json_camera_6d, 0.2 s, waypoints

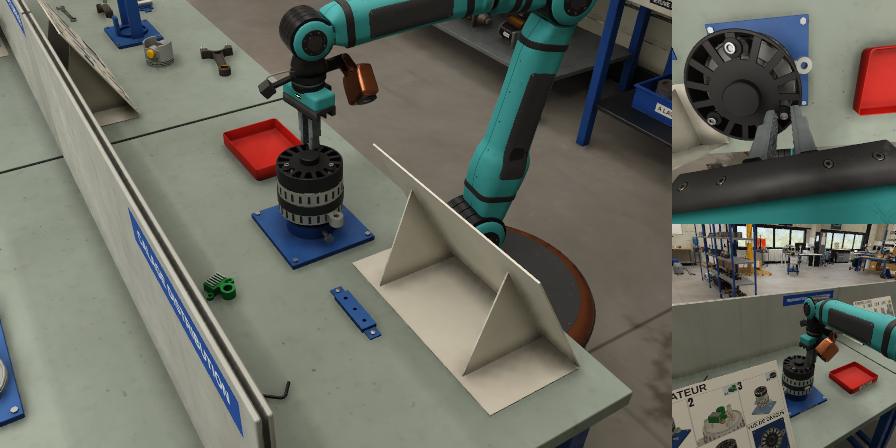R -52 -168 1373, 1 79 62, -62 -48 62, 18. Base. Camera 894, -1 -79 -61
{"arm": {"position": [-0.052, -0.168, 1.373], "rotation": [-0.785, 0.384, -0.486, -0.619, -0.481, 0.621], "gripper": 0.018}, "base": [0.000, 0.000, 0.000]}

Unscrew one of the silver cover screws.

{"arm": {"position": [-0.052, -0.168, 1.373], "rotation": [-0.633, 0.475, -0.612, -0.775, -0.381, 0.505], "gripper": 0.000}, "base": [0.000, 0.000, 0.000]}
